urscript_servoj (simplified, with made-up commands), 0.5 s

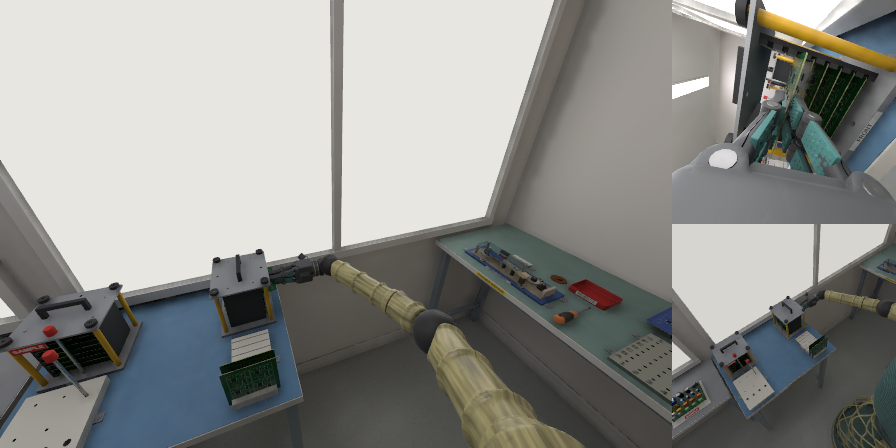R joints 59 23 118 53 152 70 -7, 921 10 978, -9 100 2, 0 2 -100, 8. Torso joints 743. Base. Camera 138 -24 1619, 85 -23 -48, -26 -97 0
servoj([1.0212, 0.3993, 2.0531, 0.9331, 2.6546, 1.2215, -0.1260])
rq_move(237)
set_torso([0.743])
set_base([0.000, 0.000, 0.0000])

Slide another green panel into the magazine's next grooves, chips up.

servoj([1.0304, 0.4268, 2.0601, 0.9294, 2.6619, 1.2579, -0.1176])
rq_move(235)
set_base([0.000, 0.000, -0.0001])
